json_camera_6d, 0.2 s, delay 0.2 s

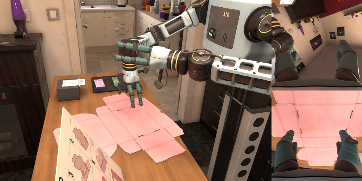R -26 29 963, -1 89 45, 48 40 -78, 112, tips 19 -66 131, 19 66 131, -19 66 131, -19 -66 131. L -17 -118 691, -88 -22 42, -45 9 -89, 112, tips 19 66 131, 19 -66 131, -19 -66 131, -19 66 131. Base. Camera 570, 1 -89 -45
{"right": {"position": [-0.026, 0.029, 0.963], "rotation": [0.877, -0.207, 0.435, 0.481, 0.400, -0.780], "gripper": 0.112, "thumb": [0.019, -0.066, 0.131], "index": [0.019, 0.066, 0.131], "middle": [-0.019, 0.066, 0.131], "ring": [-0.019, -0.066, 0.131]}, "left": {"position": [-0.017, -0.118, 0.691], "rotation": [-0.159, 0.970, 0.183, -0.448, 0.094, -0.889], "gripper": 0.112, "thumb": [0.019, 0.066, 0.131], "index": [0.019, -0.066, 0.131], "middle": [-0.019, -0.066, 0.131], "ring": [-0.019, 0.066, 0.131]}, "base": [0.000, 0.000, 0.000]}

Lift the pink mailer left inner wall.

{"right": {"position": [-0.027, 0.029, 0.963], "rotation": [0.877, -0.207, 0.434, 0.481, 0.400, -0.780], "gripper": 0.112, "thumb": [0.019, -0.066, 0.131], "index": [0.019, 0.066, 0.131], "middle": [-0.019, 0.066, 0.131], "ring": [-0.019, -0.066, 0.131]}, "left": {"position": [0.009, 0.058, 0.684], "rotation": [0.570, 0.603, 0.559, -0.060, 0.709, -0.703], "gripper": 0.112, "thumb": [0.019, 0.066, 0.131], "index": [0.019, -0.066, 0.131], "middle": [-0.019, -0.066, 0.131], "ring": [-0.019, 0.066, 0.131]}, "base": [0.000, 0.000, 0.000]}
